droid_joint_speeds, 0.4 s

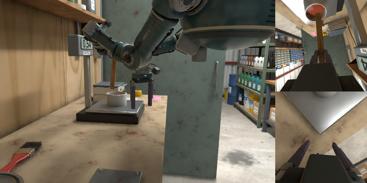R joints 68 -12 -96 50 -106 76 -115, 344 57 96, 0 0 -100, 0 -100 0, 80. L joints 40 -2 17 82 46 -89 118, 511 93 300, 54 -73 -42, 83 56 10, 21. Torso joints 734. Camera -391 629 319, 79 -59 -18, -60 -80 1

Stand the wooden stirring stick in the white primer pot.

[0.00, 0.00, 0.00, 0.00, 0.00, 0.00, 0.00, 0.00, -0.04, -0.07, 0.06, 0.06, -0.06, 0.07, 0.19, 1.00, 0.000]
